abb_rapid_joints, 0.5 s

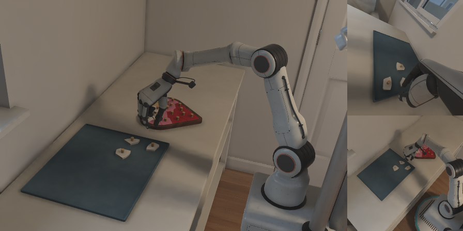R joints 24 22 92 21 73 -114, 643 -113 873, 1 0 -100, 63 77 1, 6, tips 21 47 177, 22 86 178, 9 62 105, -14 58 93, -31 55 84. Torso joints 364. Base. Camera 158 1271 1775, 24 -83 -50, -95 -31 7
MoveAbsJ [24.2,22.5,91.8,21.5,72.6,-114.4], vmax, fine, tool0;
g_MoveTo 5.7;
Set_thumb [20.9,47.1,177.2];
Set_index [22.3,86.0,177.8];
Set_middle [9.2,62.1,104.6];
Set_ring [-14.1,57.7,92.9];
Set_little [-30.5,55.3,84.3];
Set_torso [364.5];
Set_base [0.0,0.0,0.0];

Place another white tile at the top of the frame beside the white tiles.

MoveAbsJ [20.3,17.2,101.6,25.8,65.4,-111.1], vmax, fine, tool0;
g_MoveTo 6.2;
Set_thumb [21.1,47.2,177.2];
Set_index [22.1,86.0,177.8];
Set_middle [9.1,61.8,105.0];
Set_ring [-14.2,57.8,93.0];
Set_little [-29.9,55.4,84.0];
Set_base [0.0,0.1,0.0];
